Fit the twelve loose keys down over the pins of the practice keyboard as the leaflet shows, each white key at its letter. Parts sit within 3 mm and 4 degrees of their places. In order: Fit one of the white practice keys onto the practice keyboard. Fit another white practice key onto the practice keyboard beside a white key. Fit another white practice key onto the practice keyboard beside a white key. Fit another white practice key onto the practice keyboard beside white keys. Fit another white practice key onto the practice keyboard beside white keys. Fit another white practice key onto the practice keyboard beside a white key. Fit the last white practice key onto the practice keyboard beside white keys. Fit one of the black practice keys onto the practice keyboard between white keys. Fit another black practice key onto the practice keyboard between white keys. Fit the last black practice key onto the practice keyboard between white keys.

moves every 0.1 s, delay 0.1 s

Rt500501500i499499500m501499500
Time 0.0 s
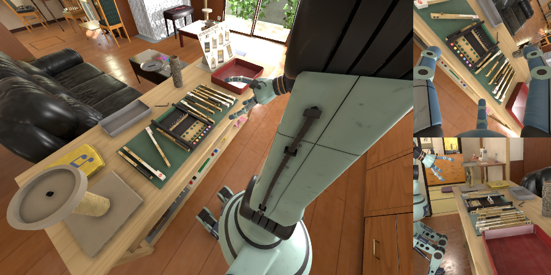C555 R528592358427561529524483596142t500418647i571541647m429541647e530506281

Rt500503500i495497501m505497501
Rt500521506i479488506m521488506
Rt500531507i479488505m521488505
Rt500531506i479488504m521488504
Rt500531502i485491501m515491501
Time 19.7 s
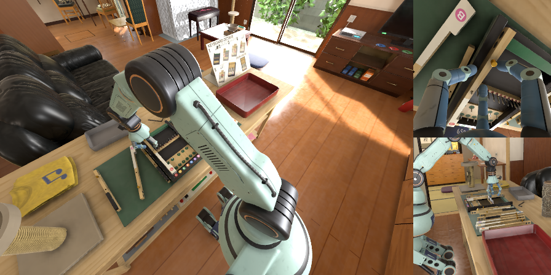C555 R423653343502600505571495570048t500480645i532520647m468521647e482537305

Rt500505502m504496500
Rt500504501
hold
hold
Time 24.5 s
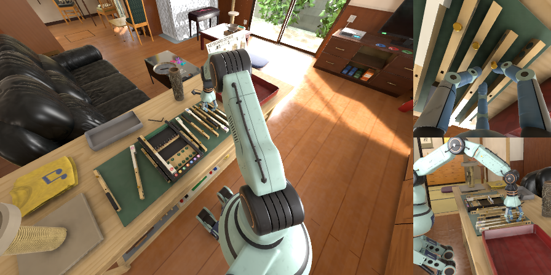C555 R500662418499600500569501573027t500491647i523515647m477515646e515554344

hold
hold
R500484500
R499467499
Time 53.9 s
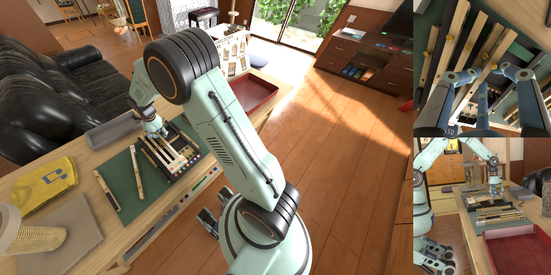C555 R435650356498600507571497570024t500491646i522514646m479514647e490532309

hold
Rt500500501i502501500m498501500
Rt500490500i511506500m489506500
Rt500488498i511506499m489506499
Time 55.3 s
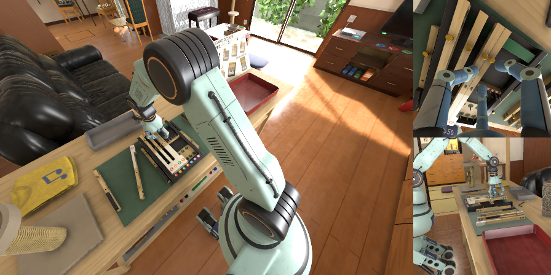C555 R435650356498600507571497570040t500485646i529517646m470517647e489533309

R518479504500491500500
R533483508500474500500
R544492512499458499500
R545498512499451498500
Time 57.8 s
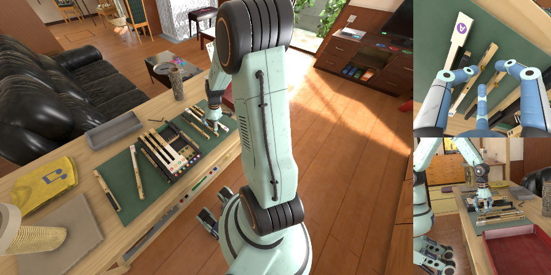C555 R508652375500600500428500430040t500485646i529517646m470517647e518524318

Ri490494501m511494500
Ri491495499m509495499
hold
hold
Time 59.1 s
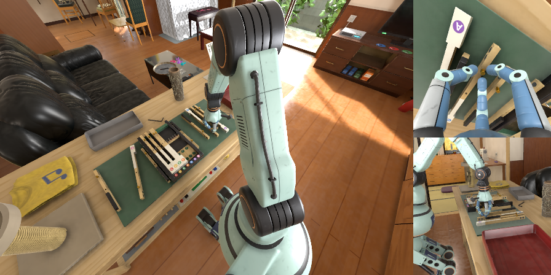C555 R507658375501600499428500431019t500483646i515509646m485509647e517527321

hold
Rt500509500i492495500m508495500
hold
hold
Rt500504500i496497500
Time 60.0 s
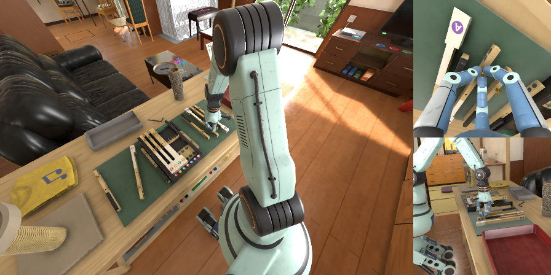C555 R507658375500600499428500431004t500491648i509506649m491505648e517527321

Rt500512493i486490491m511493493
Rt500512491m511492492
hold
hold
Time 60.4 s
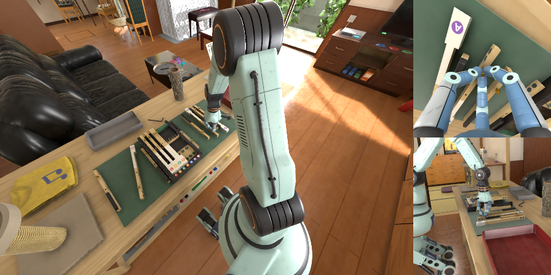C555 R507658375501600499428500431003t500491647i509505648m491505647e517527321

R496501498500502500500t500501500i498498498m502499499
R494500496500503501500t500503500i496498496m504499498
R495500496500502501500t500504500i495497495m505498498
Rt500507499i491496494m507497497
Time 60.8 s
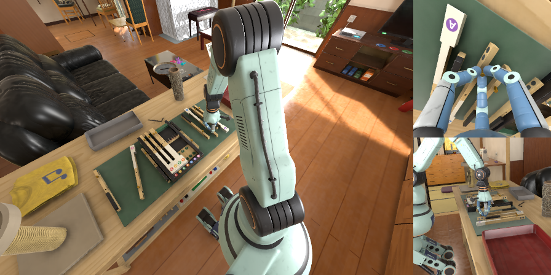C555 R506658374500600499426499433005t500490648i510506648m491505647e516527321

Rt500509497i489494493m509496496
Rt500510496i487493493m510495496
Rt500497498i499499497m497502499
Rt500490498i509504499m491505499
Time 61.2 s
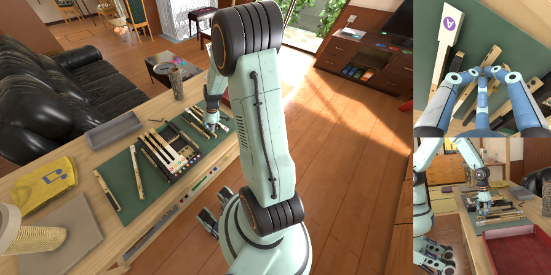C555 R505658373500600499426499433004t500492648i509507647m492506648e516527321

Rt500490497
Rt500488499i509504499m491505499
Rt500497501i511506500m489506500
Rt500502501i512507501m488506500
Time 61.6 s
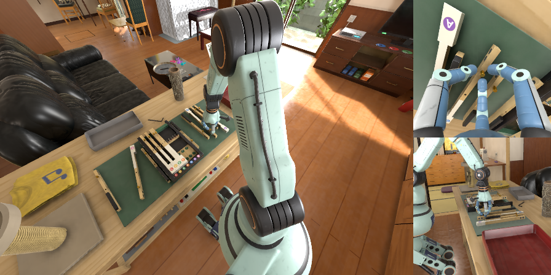C555 R505658373500600499426499433022t500481645i517510645m484510646e516526321

Rt500505501i511506502m489506501
Rt500504500i506504501
Rm497502500
Ri501501500
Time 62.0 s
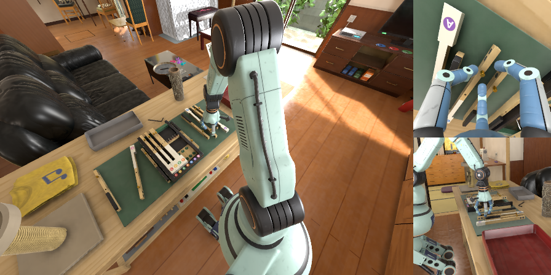C555 R505658373500600499426499433039t500484647i529517647m471517647e516526321

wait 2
R496488506500500499500
R492478511
R490490512
R491506512500500499500
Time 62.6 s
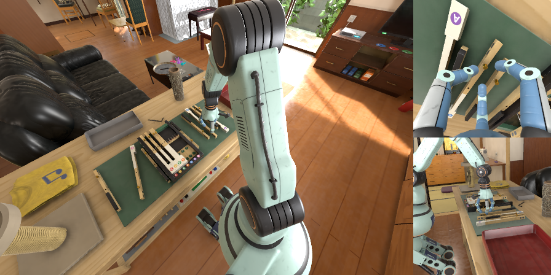C555 R504653376501600499426500433039t500484647i529517647m471517647e516525319

R494508508
hold
hold
hold
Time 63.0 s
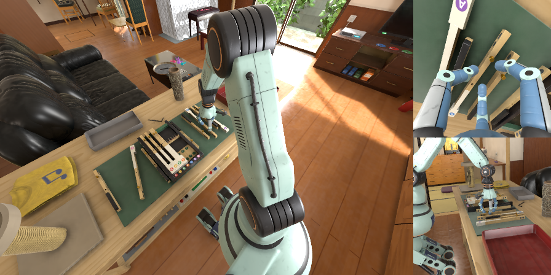C555 R501655379502600499426500433039t500484647i529517647m471517647e515528322

R499508500500501501500
R498515500499502501500
R499516501
R500512501
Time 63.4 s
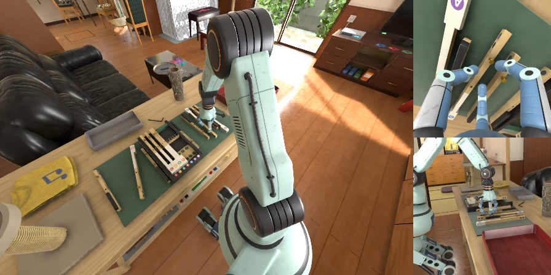C555 R501658379501600498425499434039t500484647i529517647m471517647e514530324

R500507500
hold
hold
Rt500508500i494496500m506496500
hold
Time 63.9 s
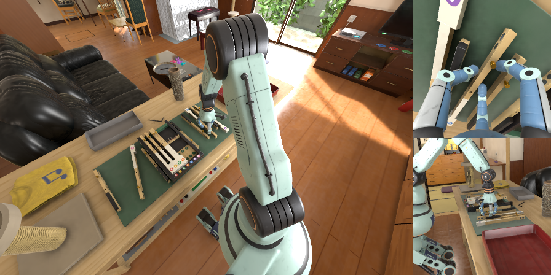C555 R500661379501600498425499434039t500484647i529517647m471517647e513532326

hold
Rt500505499i496498500m504497500
Rt500507497i494497499m505496499
Rt500509497i493495499m506495499
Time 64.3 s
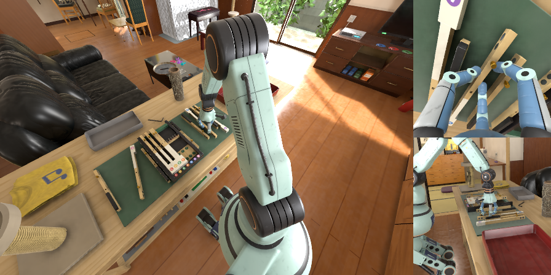C555 R501661379501600498425499434029t500490648i524515647m476515647e514532326

Rt500511495i493494498m507494498
Rt500512494i495492498m506492497
Rt500513493i497491497m505491496
hold
hold
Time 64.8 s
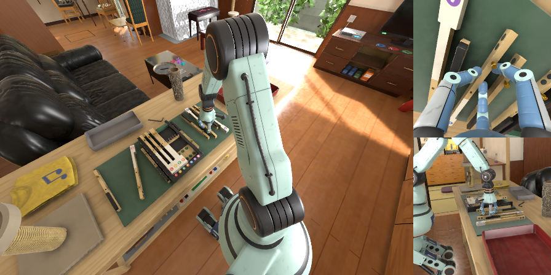C555 R501661379501600498425499434025t500491647i521515647m478514647e514532326

R500485500
R499469499500501500500
R496455498500506500500
R491448497500514500500
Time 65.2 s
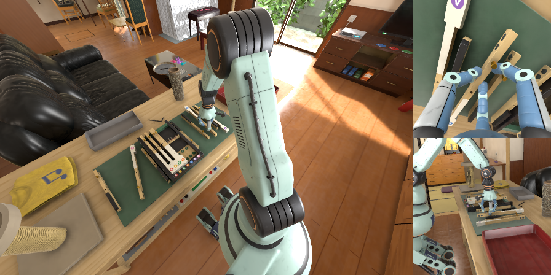C555 R500655379501600498424499435025t500491647i521515647m478515646e515528322

R480461494499529500500
R469479491499542500500
R465492491499547500500
R467498490499549501500
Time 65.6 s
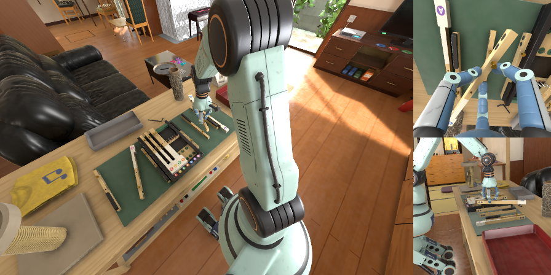C555 R492638377500600498405500470024t500491647i521514647m478515646e514522313

R471500491499549502500
R472500492499549502500
R473501492498549501500
R473501492498549501500
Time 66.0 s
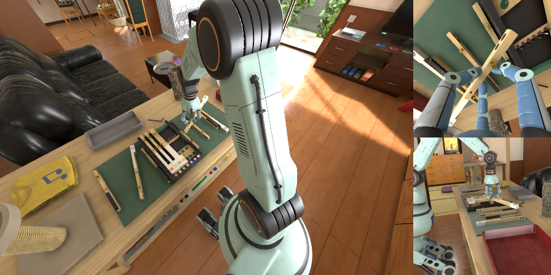C555 R478638372498600498410499544024t500491647i521514647m478515646e510522311

R473500492499549501500
R473500492500548502500
R473500491500549502500
R472500491499549502500
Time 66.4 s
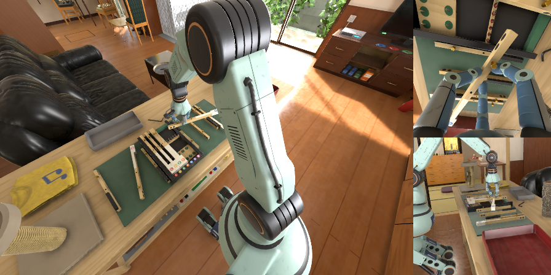C555 R466638369496600499463499593024t500491647i521514647m478515646e507523310

R470501491499548502500
R467501490500548501500
R462502489500547501500
R462504488500541502500
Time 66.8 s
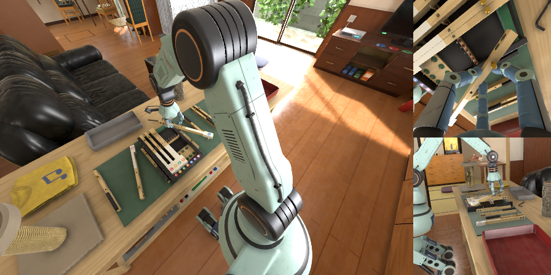C555 R453639364495600503537499593024t500491647i521514647m478515646e502525309

R471510491500525501500
R484514495500509500500
R494511498
hold
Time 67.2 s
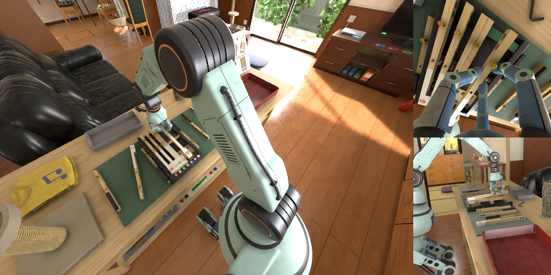C555 R440643360496600505570499572024t500491647i521514647m478514646e495529309

R500500500
hold
R500500500500500501500
R500501500499500502500
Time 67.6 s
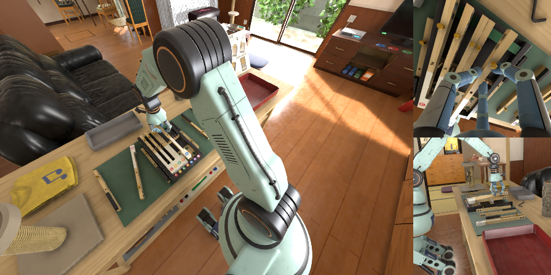C555 R440644360496600505570499572024t500491647i521514647m478514646e494529309

R500503501498500503500
R500505501
R500506500
R500506499
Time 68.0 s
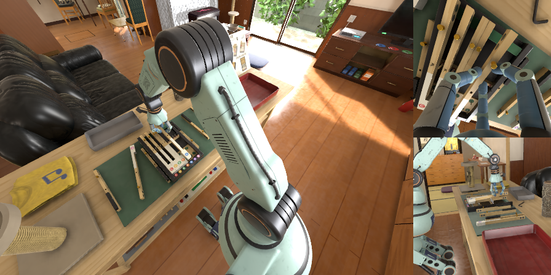C555 R440645361493600503570503571024t500491647i521514647m478514646e494530310

R500505500
R500505500
R500506500
R500506500
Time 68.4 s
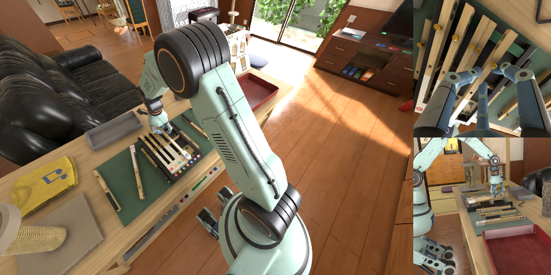C555 R440647360493600503570503571024t500491647i521514647m478514646e494531311

R500506500
R500505500
R500504500
hold
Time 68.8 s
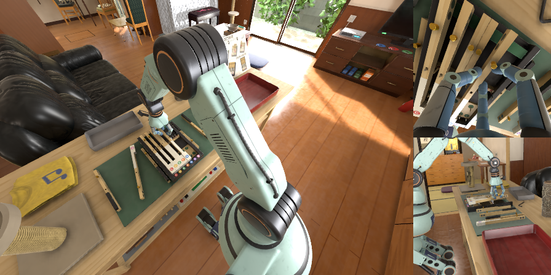C555 R440650360493600503570503571024t500491647i521514647m478514646e493532312

hold
hold
Rt500489500i510506500m490506500
Rt500489497i511507499m489507499
Rt500489497i511506499m489506499
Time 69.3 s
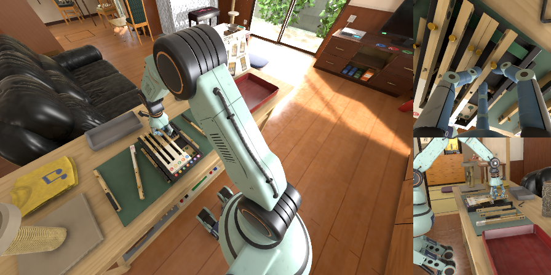C555 R440651360493600503570503571026t500490647i522515646m478515646e493532312

Rt500494499i506503500m494503500
Rt500501502i500499501m500499501
Rt500504502i498497501m502497501
hold
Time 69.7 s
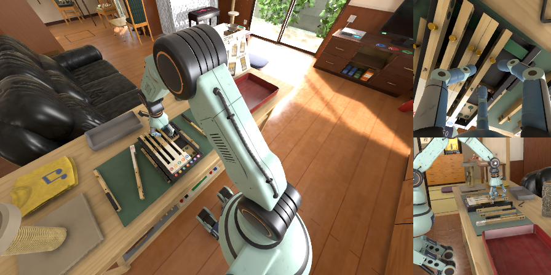C555 R440651360493600503570503571047t500480646i532520646m468520646e493532312

Rt500503500i498498500m502498500
hold
Rm501499500
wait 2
R505488507
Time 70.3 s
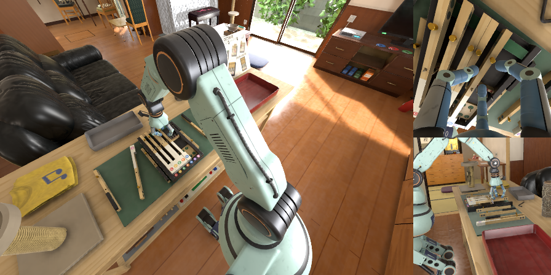C555 R440651360493600503570503571040t500484647i530517647m471517646e493532312

R512478515
R523483529499500499500
R532493542
R536498548499500498500
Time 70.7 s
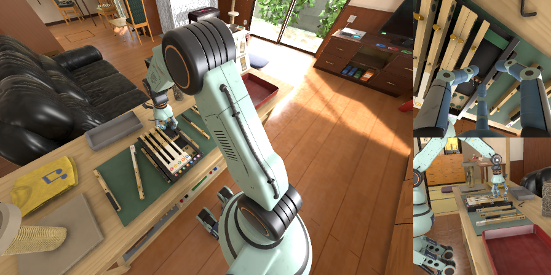C555 R447644370493600502570503571040t500484647i530517647m471517646e496530313

R536500548500500497500
R536500548500500497500
R537500548500500497500
R537500548499500497500
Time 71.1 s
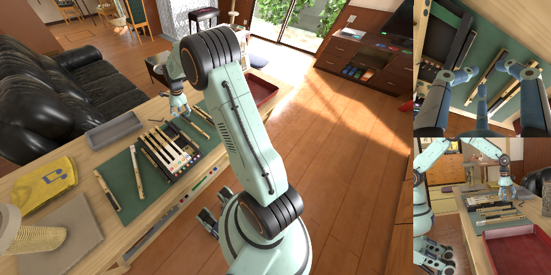C555 R461644389496600501570502572040t500484647i530517647m471517646e501536324

R536501547
R532507542500500498500
R527513536
R516519522
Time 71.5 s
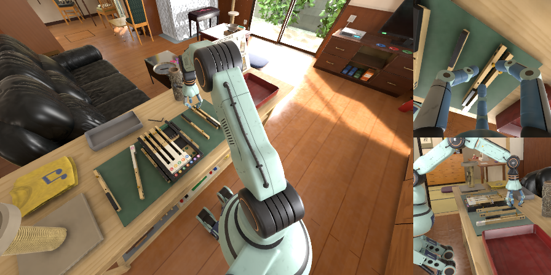C555 R476645409499600499570501572040t500484647i530517647m471517646e506546336

R506520508
R501513501
hold
hold
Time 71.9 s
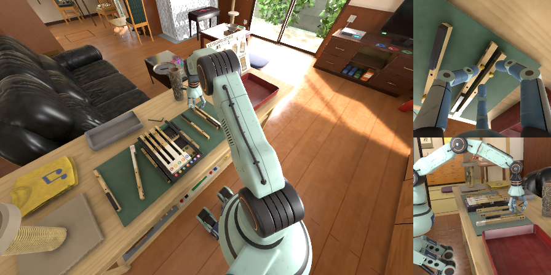C555 R481652415500600500570500572040t500484647i530517647m471517646e507553341

hold
Rt500498500i490494501m510494501
hold
Ri489494500m511494500
Ri491495499m509495499
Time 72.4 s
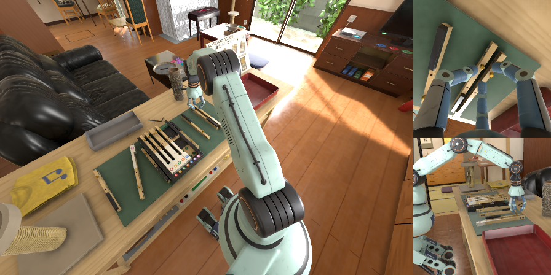C555 R481652415500600500570500572029t500483647i522513648m478513647e507553340

hold
hold
hold
hold
hold
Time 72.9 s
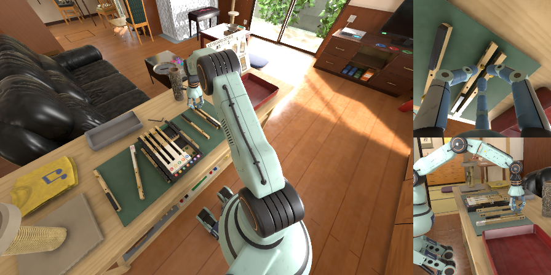C555 R481652415500600500570500572019t500483647i515509647m485509646e507553340

R499507500
R499513501
R499513501
R500510500
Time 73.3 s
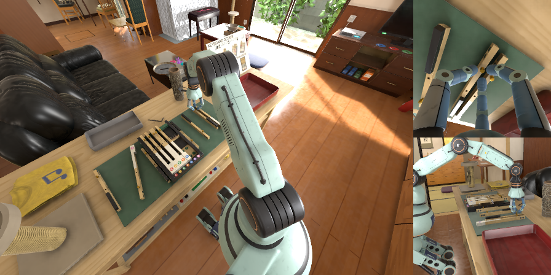C555 R480656415500600500570500572019t500483647i515509647m485509646e507554341

R500506500
hold
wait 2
Rt500509500i492495500m508495500
hold
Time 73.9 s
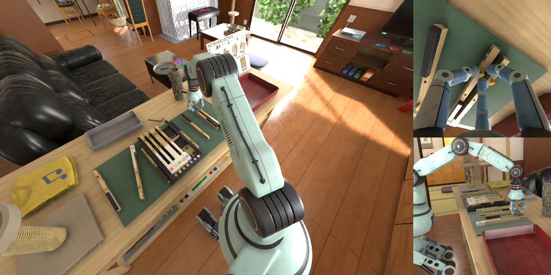C555 R480658415500600500570500572019t500483647i515509647m485509646e507556342

Rt500508500m507496500
Rt500504500
Rt500505499i495497499m506497499
Rt500507498i493496498m509495497
Rt500509496i491494496m511494495
